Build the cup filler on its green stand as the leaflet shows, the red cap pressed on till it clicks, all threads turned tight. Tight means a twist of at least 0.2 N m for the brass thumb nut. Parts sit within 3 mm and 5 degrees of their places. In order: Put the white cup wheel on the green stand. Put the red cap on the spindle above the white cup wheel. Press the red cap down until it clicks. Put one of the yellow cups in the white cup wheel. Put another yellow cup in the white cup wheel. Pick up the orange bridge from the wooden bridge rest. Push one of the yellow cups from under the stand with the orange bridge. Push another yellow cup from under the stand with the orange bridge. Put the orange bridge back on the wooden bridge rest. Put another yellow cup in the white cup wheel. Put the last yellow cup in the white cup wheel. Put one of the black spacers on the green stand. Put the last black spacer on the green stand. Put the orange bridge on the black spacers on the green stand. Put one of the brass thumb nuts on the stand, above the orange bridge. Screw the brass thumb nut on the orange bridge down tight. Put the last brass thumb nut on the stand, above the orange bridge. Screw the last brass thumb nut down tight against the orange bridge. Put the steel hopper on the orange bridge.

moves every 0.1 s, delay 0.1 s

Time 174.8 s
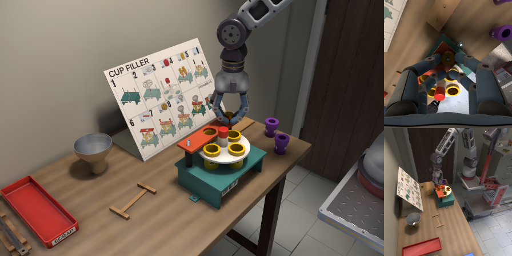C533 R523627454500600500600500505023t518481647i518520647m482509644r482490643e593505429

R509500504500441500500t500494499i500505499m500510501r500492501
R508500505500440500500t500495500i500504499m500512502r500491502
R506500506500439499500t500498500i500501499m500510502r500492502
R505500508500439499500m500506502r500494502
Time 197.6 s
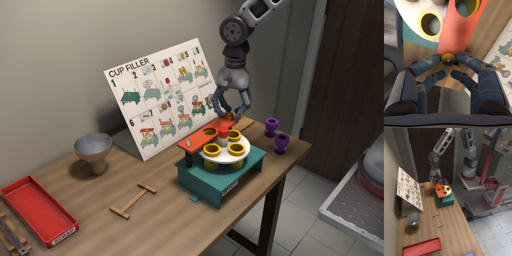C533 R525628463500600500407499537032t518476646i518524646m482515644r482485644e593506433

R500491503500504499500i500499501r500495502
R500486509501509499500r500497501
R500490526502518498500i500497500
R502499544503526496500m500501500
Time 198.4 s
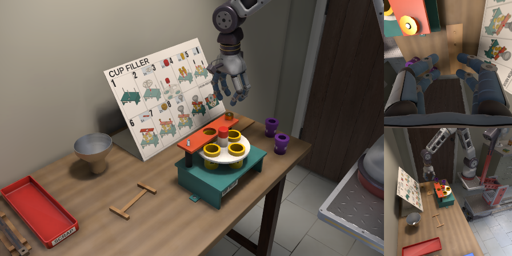C533 R526625485507600503435502576034t519475647i518525647m482525647r482475647e588510442

R501525551504537494500
R501534544504535495500
R501544532503529496500
R501548521502522497500
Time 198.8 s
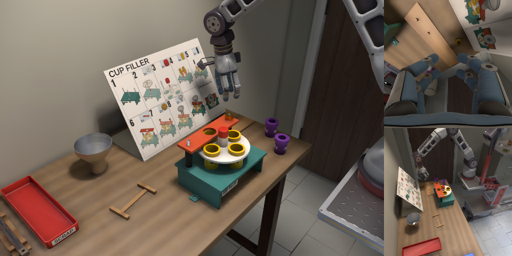C533 R526635506516599502481501598034t519475647i518525647m482525647r482475647e578520457

R500542510501515497500
R500530503500509498500
R500515500500504500500
hold
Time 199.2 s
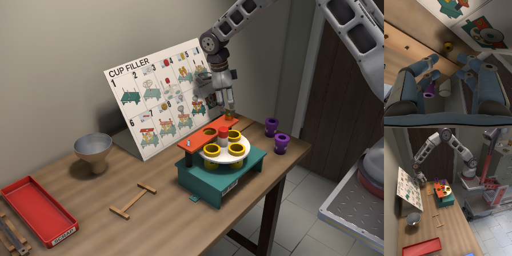C533 R527652512521598499506500600034t519475647i518525647m482525647r482475647e570531466

R500500500
hold
R500501500
R500506499
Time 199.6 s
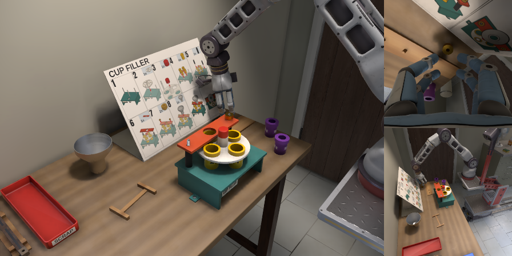C533 R527653512520598499507500600034t519475647i518525647m482525647r482475647e570532466

R500513499
R500518499
R500519500
R500516500
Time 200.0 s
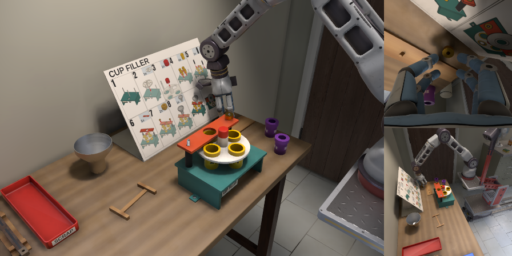C533 R527658512520598499507500600034t519475647i518525647m482525647r482475647e568534467

R500510500
R500505500
hold
hold
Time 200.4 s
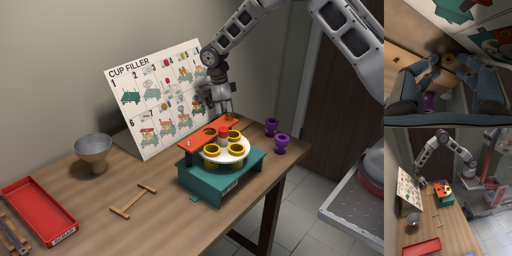C533 R527663512521598499507500600034t519475647i518525647m482525647r482475647e567536469

hold
Rt500504500i500496500m500496500r500504500
Rt500507500i500493500m500493500r500505500
Rt500505500m500495500r500505500
Rt500505500i500495500m500495500r500505500
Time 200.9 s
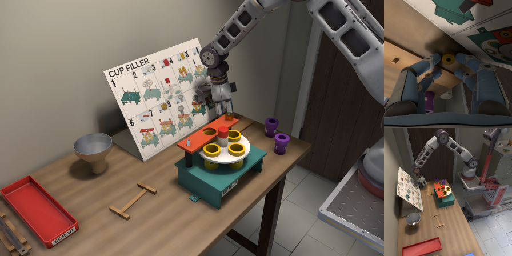C533 R527663512520598499507500600025t519480647i518521647m482520647r482479647e567536469

Rt500505500i500494500m500495500r500505500
Rt500501499i500498499m500498499r500502499
Rt500509496i500485494m500487495r500513495
Rt500518491i500473487m500476488r500524488
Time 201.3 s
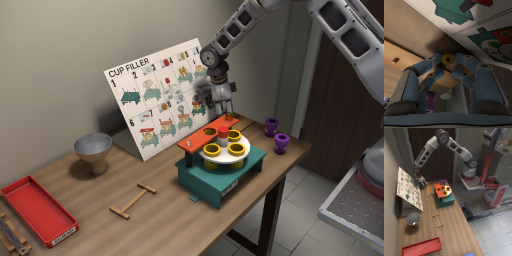C533 R527663512520598499507500600021t519482647i518519647m482516646r482484646e567536469

R500495499500498500500t500523489i500467483m500472485r500529485
R500486499500495500500t500523489i500467483r500520488
R499473498500485500500t500524489r500519489
R498461496500472500500t500523490m500481490r500519490
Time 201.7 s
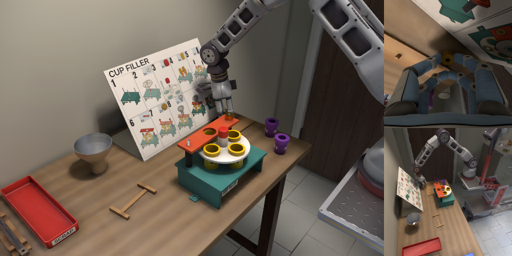C533 R527659512521598500501500600017t519483646i518517646m482505642r482495641e567535468

R496453490500461500500i500468484r500518490
R493452484500457500500t500522490i500469484m500482490
R490458476500455499500t500521490i500470485m500484491r500516491
R488465470500455499500t500520491i500471486m500485492r500515492
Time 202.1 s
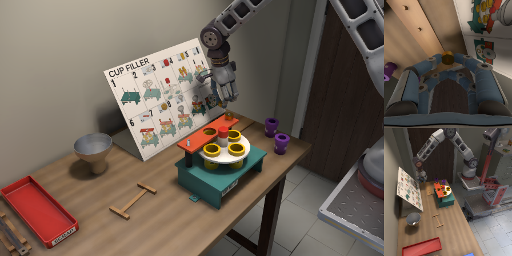C533 R525640507517598511449499586017t519484646i518517646m482505642r482495642e574523458

R485472464500455500500t499519492i500472487m500486493r500514493
R482477459500455500500i500473488r500513493
R480482454499456500500t500518492m500487493
R480486452499458500500i500474488r500513493
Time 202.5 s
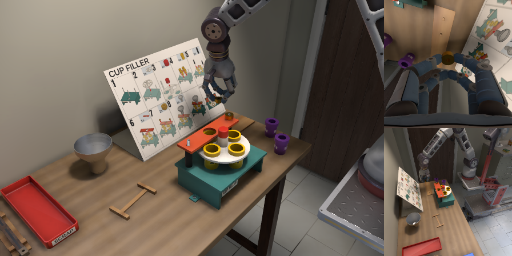C533 R518629491507598520407499537018t518483646i518517646m482505642r482494642e581514444

R480488451500459500500m500488494r500512494
R479490451500459500500t500517493i500475489
R479490451499460500500
R479490451499460500500r500511494
